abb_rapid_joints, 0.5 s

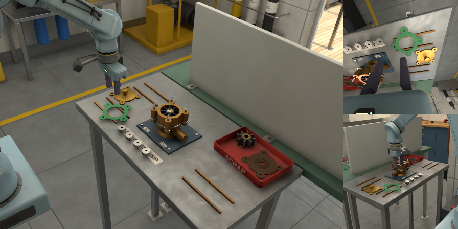R joints 6 13 8 114 -19 62 -13, 470 6 139, 0 0 -100, 0 100 0, 38. Torso joints 479. Base. Camera 31 -811 717, 52 61 -60, 78 -63 4
MoveAbsJ [6.3,13.2,8.4,114.3,-19.2,61.6,-13.2], vmax, fine, tool0;
g_MoveTo 38.5;
Set_torso [478.8];
Set_base [0.0,0.0,0.0];

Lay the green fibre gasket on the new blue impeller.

MoveAbsJ [1.6,18.0,9.0,125.6,-16.0,42.7,-0.8], vmax, fine, tool0;
g_MoveTo 35.5;
Set_base [0.1,0.0,0.0];
